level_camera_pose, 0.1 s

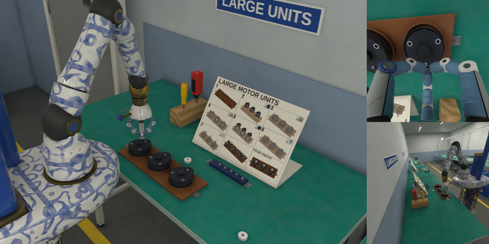R -162 791 1213, 0 100 0, -15 0 99, 7, tips 0 -11 132, 10 6 132, -10 5 133. Base. Camera 871, 0 51 86, 100 -1 0
R460698553500600500485500599007t500500500i500500500m500500500 B500500500

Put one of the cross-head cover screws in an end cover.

R451698556500600500480500598005i500499500m501500500
